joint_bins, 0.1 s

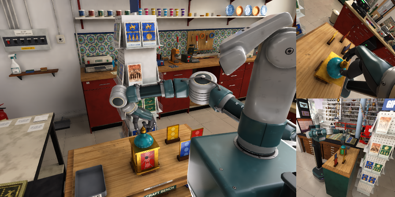R joints 107 -20 -103 62 97 -115 154, 482 180 1025, 1 0 -100, 21 -98 0, 35, tips 15 22 124, 24 72 126, 6 72 126, -10 40 66, -21 39 59. Torso joints 671. Base. Camera -198 266 1482, 91 -15 -40, -17 -99 -2

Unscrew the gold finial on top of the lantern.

128 128 128 128 128 128 128 75 128 130 128 128 126 128 128 126 128 128 128 128 128 128 128 128 128 128 128
